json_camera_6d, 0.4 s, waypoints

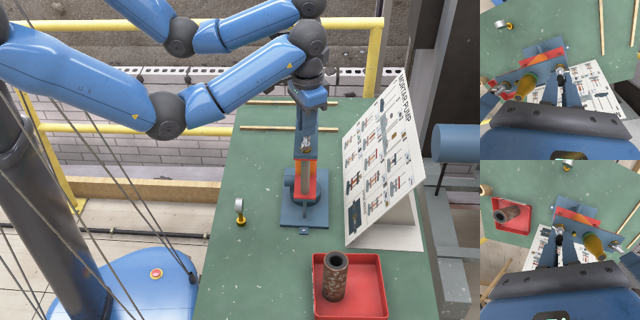R 150 -74 1115, 8 72 69, -36 -62 69, 15. L 170 -184 1229, 8 72 69, 58 -59 56, 15. Base. Camera 1048, -8 -72 -68
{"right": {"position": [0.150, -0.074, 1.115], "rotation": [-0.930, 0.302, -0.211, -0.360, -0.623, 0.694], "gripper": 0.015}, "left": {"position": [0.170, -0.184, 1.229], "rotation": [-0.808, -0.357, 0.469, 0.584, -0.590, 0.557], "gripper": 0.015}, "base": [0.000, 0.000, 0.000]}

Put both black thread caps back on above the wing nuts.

{"right": {"position": [0.151, -0.069, 1.121], "rotation": [-0.930, 0.302, -0.211, -0.360, -0.623, 0.694], "gripper": 0.007}, "left": {"position": [0.171, -0.178, 1.235], "rotation": [-0.808, -0.357, 0.469, 0.584, -0.590, 0.557], "gripper": 0.007}, "base": [0.000, 0.000, 0.000]}
